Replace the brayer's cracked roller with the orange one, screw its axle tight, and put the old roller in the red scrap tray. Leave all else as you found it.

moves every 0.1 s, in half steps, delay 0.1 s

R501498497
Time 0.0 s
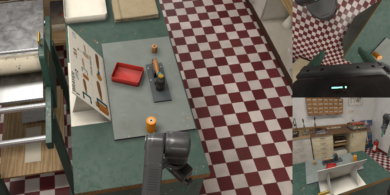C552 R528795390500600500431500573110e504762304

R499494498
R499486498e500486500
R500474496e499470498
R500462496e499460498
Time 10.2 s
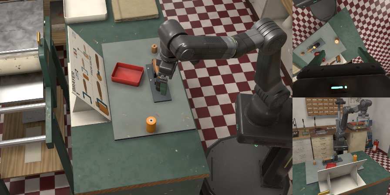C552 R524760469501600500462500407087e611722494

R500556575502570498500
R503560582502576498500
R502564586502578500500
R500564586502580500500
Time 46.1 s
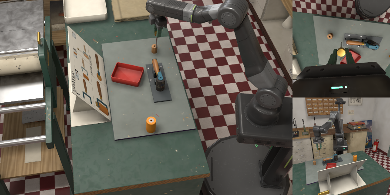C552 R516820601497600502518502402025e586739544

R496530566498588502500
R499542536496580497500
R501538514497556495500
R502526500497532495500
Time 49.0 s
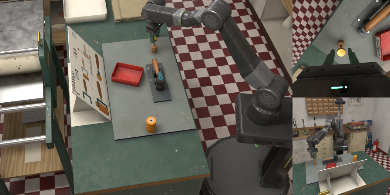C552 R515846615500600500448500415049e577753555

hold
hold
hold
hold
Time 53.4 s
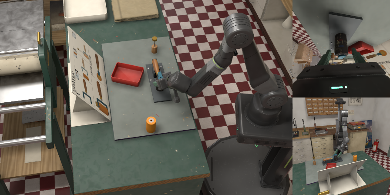C552 R522853548471573562410500457067e586733509

R495514513
R499506506500498502500
R499502504500496500460
R500500502500498500460
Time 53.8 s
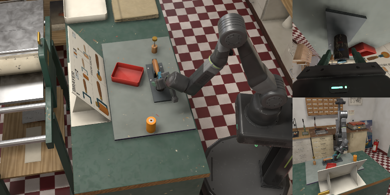C552 R521856550470573561410500456067e584734511

R502500500500502500460
hold
R502498500500502500460
R502498500500500500460
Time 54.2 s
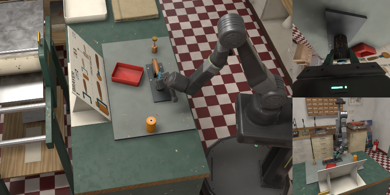C552 R521856550471573562410500457044e583735511

R502498500500500500490
R504498501500500502490
R502498500500500502490
R502498500500500500500
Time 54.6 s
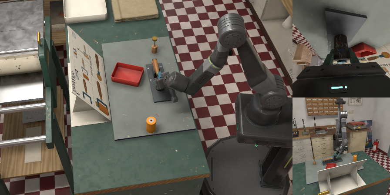C552 R521856550470573561410500457044e583735511

hold
R502498498
hold
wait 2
R504498489
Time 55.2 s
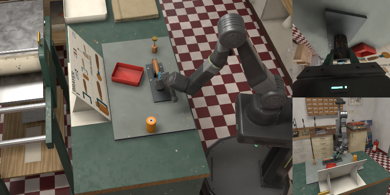C552 R521856550471573562410500457044e583735511

R507498475
R509498463
R508496457
R502486456500494500500
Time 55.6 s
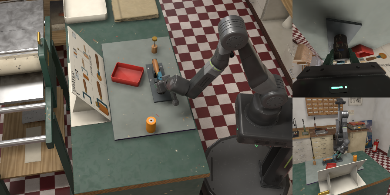C552 R522856543470573562410500457044e584734506

R489476459500488500500
R453480481500474500500
R416490503500462500500
R404496513500462500500
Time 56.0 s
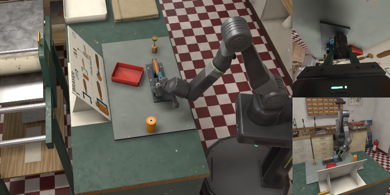C552 R512852538460573555419500441044e585734507

R410500512500466502500
R441514509500480502500
R472528507500492500500
R489526502
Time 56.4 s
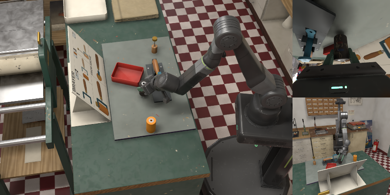C552 R498856540452573548430500429044e578738511

R500518500500500500524
R502508500
R502502500
hold
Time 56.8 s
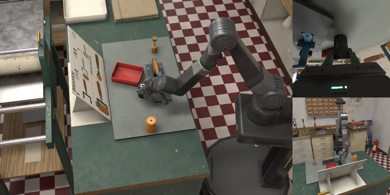C552 R498858540452573548430500429063e576740512

hold
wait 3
R507488495
R515474486
R527454475
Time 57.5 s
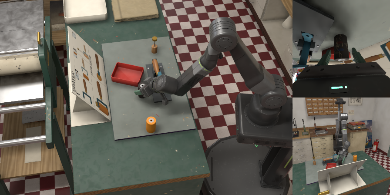C552 R498857539452573548430500429068e579738511

R538440462500498500508
R542444441500492500500
R541458420500486500500
R540474406500480500500
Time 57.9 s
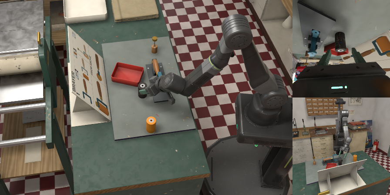C552 R506845528449573546433500426070e592729504

R539484399500478500500
R537488399500476500500
R537488399500474502500
R538488397499472504500
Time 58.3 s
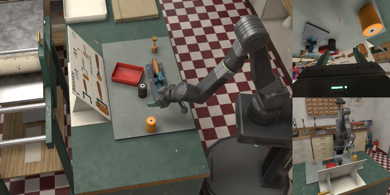C552 R514842506442573536447500415076e601725497

R535490399499472504500
R524504415498478500500
R510518437498484498500
R496526469
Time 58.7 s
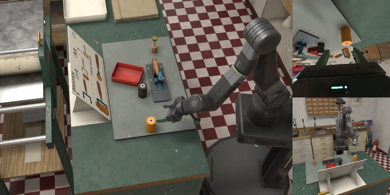C552 R521841486435572525463499407076e604725492

R491524494500498498500
R493514505
hold
hold
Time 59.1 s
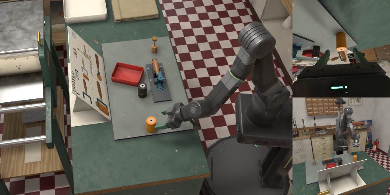C552 R519846484436573524465500406076e601727491

hold
R495506503500500500492
R487514506
R476526510
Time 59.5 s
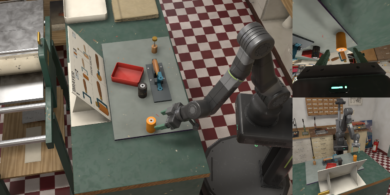C552 R518847484436573524465500406076e598728491

R469536515
R464540516
R467538514
R478526510
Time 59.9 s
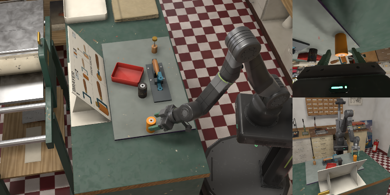C552 R510856487436573524465500406068e587734491

R489514506
R495506503500498500500
R498504502500496500460
R500500502500500500460
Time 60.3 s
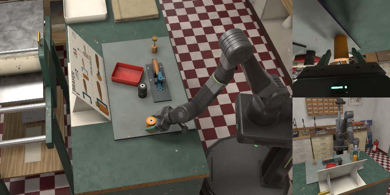C552 R508858488435573523466501406068e584736492

R502498502500502500460
hold
hold
R502498500500502502460
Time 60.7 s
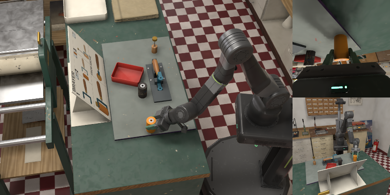C552 R508858488436573524466501406044e584736492

R502498500500502502490
R502498500498500500490
R502498500498500500490
R502498500500500500500
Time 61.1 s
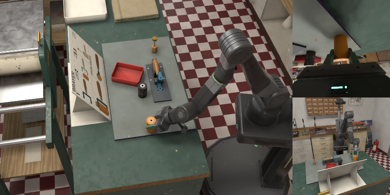C552 R508858488436573524465500406044e584736492

hold
hold
R502486500
R504474503
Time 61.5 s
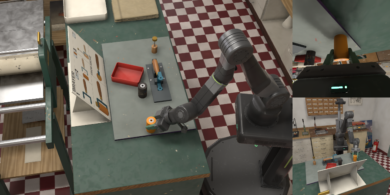C552 R508857488436573524465500406044e585735492

R506468513500502500500
R509468526500506500500
R517478552500516500500
R526492576500528498500
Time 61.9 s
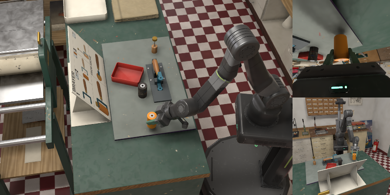C552 R510852494438573528460500409044e590731494

R531502595500540498500
R533502604500548500500
R537502607502552502500
R537502605502554502500
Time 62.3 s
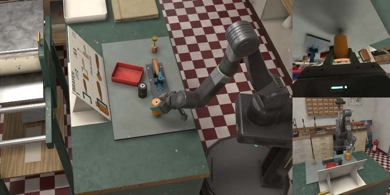C552 R516852516450573547431500427044e590731498

R535502596502550500500
R531502583502544500500
R524502557502532500500
R516500534502520500500
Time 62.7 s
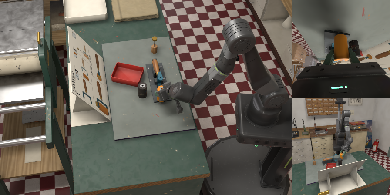C552 R523853534468573560412500453044e587732501

R509498516500510500500
R505498507500504500500
hold
hold
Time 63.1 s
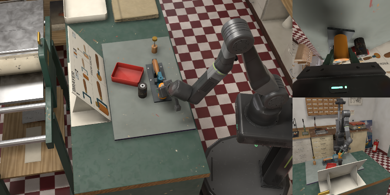C552 R524853536471573562410500457044e587733502

R499506508
R497514516
R497512526
R496506532
R496500534
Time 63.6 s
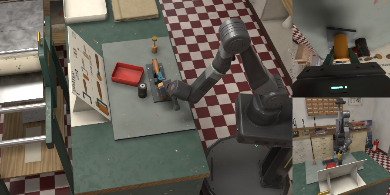C552 R523856540471573562410500457044e584734505

R496498534
R495498538
R497500540
R498500524
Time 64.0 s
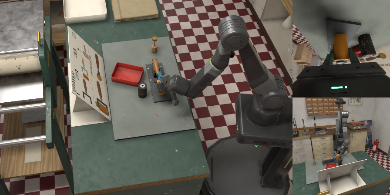C552 R521856547470573562410500456044e584734509

R497500526502502500520
hold
hold
hold
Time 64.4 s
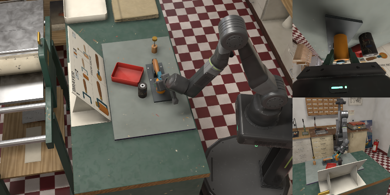C552 R521855548471573562410500457061e583735511

hold
R503498496
hold
hold
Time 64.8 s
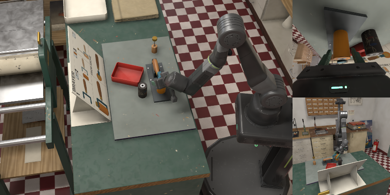C552 R521856550471573562410500457064e583735511

hold
hold
hold
R506498491
R509498483
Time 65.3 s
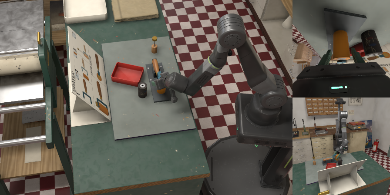C552 R521856550471573562410500457064e583735510

R507498483
R507498487
R506498491500498500500
R503498493500496500460
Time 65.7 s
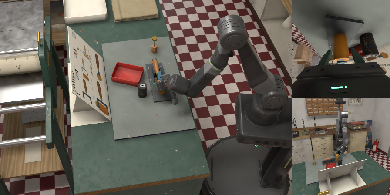C552 R522856546471572562410500457064e584734509

R503500496500498500460
R502500498500502502460
R502498500
hold
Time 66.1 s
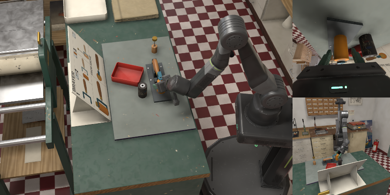C552 R522856546470572562410500457058e584734509

R502498500500500500460
R502498500500500500490
R502498500500500500490
R502498500500500500490
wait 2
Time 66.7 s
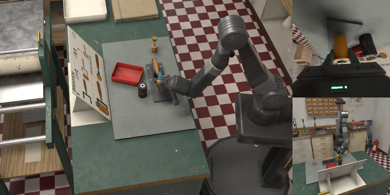C552 R522856546470573562410500457044e584734509

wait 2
R502498502
R501498506
R500498510
R498498512
R498498512
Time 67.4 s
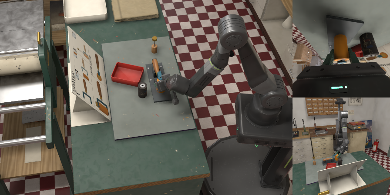C552 R522856548470573562410500457044e584734510

R498498512
R499498508
R501498504
R502498502
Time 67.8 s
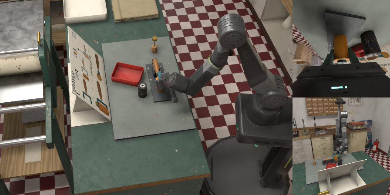C552 R521856550470573562410500457044e583735511

R502498502
hold
hold
R502498500500500500518
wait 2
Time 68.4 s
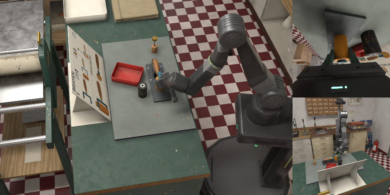C552 R521856550470573562410500457044e583735511

hold
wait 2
R502498498
R505490493
R511478486
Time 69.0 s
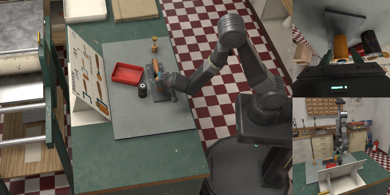C552 R521855550470573562410500457062e584734511

R515458472
R518444467500502500488
R515442497500506500500
R508450536503512496500
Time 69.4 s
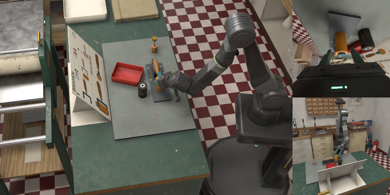C552 R524846544471573562410500457060e594728507

R499464571504512489500
R493476590504508478500
R492482598500504465500
R494482599496500458500
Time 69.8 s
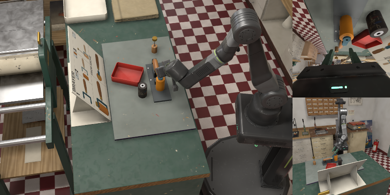C552 R523839561484574565407512464050e592729513

R492482598489494459500
R492484596481490462500
R491484594474486467500
R491484592469482472500
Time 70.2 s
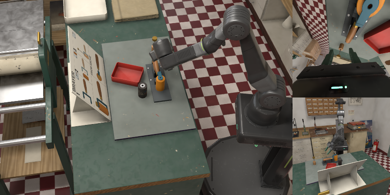C552 R521835582505583555417534456050e586734524

R489484590463476479500
R485484589462470485500
R483482588463464493500
R484486585461458501500
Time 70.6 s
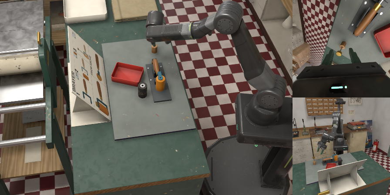C552 R518832602509594532433529432050e582740539

R488504565463452503500
R491522539465450504500
R495526513473462503500
R500522500484476501500
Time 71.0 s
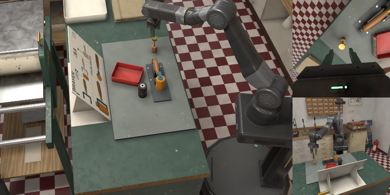C552 R515834615501600505461505408050e579749552

R501512494492488500500
R501504496
hold
hold
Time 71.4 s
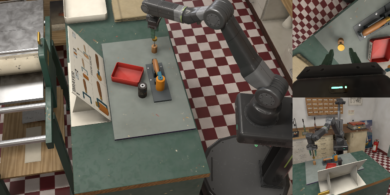C552 R515837615500600500469500405050e579750554

R502498498
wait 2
R502498498500498500500
R502502498500498500496
R502512498
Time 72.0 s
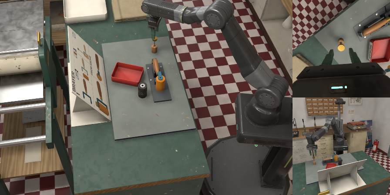C552 R515837615500600500469500405050e579750554

R502524498
R502534498
R502534498
R500524498
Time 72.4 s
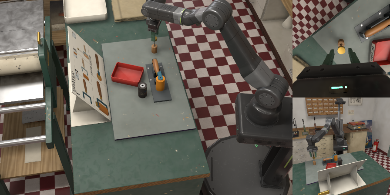C552 R515844615500600500469500405046e577752555

R503512496
R503506496502498500500
R500502498502498500460
R500500498500500500460
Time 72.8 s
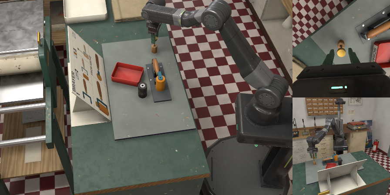C552 R515847615500600500470500405026e577753555

R502498498500502500474
hold
hold
hold
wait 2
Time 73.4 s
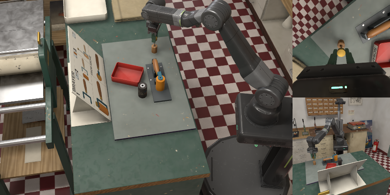C552 R515847615500600500469500405026e577753555

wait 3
R503498496
hold
R501498496
hold
hold
R503486496500488502500
